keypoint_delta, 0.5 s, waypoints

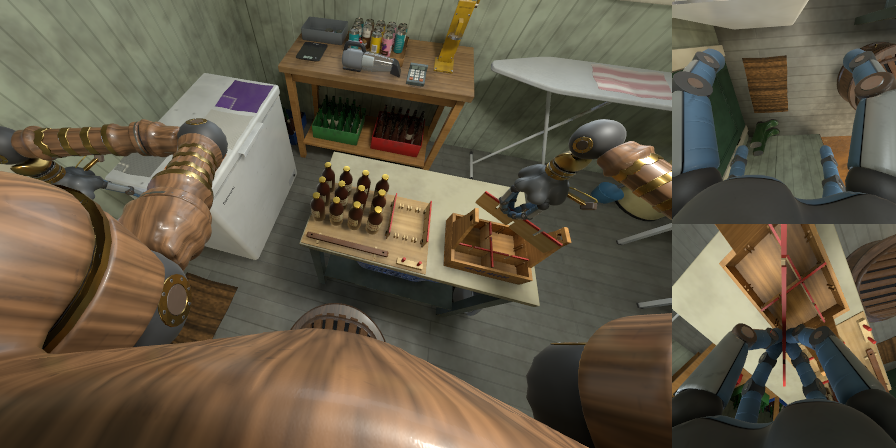R 577 632 381, 3 100 -3, -99 4 9, 6, tips 0 -13 177, 12 1 178, 1 12 178, -12 -1 177. L -739 641 382, 0 100 -1, 90 0 44, 195, tips 0 110 179, 110 0 179, 0 -110 179, -110 0 179. Base. Camera 879, 0 89 46, 100 0 0

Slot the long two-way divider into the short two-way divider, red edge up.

R501588500495500507508499491t501513492i481492488m497482489r514510491 L500500500500500501500501501 B500500500
